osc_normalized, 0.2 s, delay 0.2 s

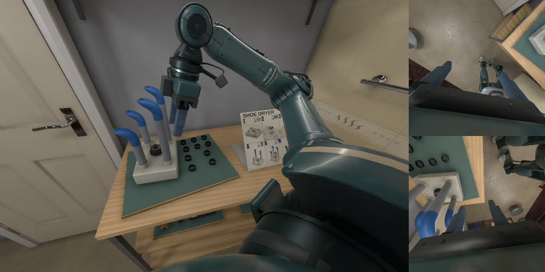R 376 -201 365, 11 26 -96, -94 35 -1, 52. L 435 323 496, 0 0 -100, 0 -100 0, 110. Base. Head -41 36. Camera 95 -58 549, 61 -53 -58, -66 -75 0

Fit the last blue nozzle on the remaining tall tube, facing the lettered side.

[0.000, 0.000, 0.000, 0.000, 0.000, 0.000, 0.06, 0.000, 0.000, 0.000, 0.000, 0.000, 0.000, -1.00, 0.000, 0.000, 0.000, 0.000, 0.000]
